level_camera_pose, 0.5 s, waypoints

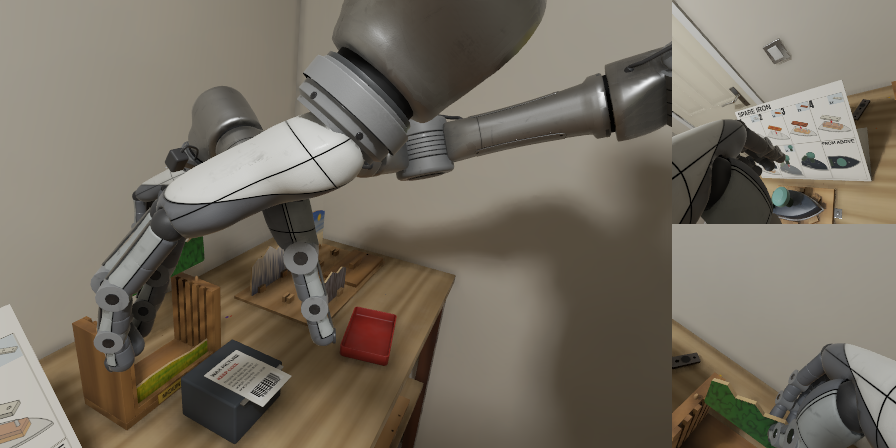R -248 281 576, 0 100 -7, -91 2 42, 0, tips 18 45 133, 24 61 133, 6 60 131, -11 66 131. L -55 164 232, 0 100 0, 98 0 18, 104, tips 9 10 133, 25 -112 135, 6 -113 135, -11 -113 131. Base. Camera 534, 3 35 94, 100 -9 0
R438570394500600493409502542000t500500500i500500500m500500500r500500500 L486541308500600500598500518104t500500500i500500500m500500500r500500500 B500500500

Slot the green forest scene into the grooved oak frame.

R437576392499600493409502542000t502512495i499495498m500495498
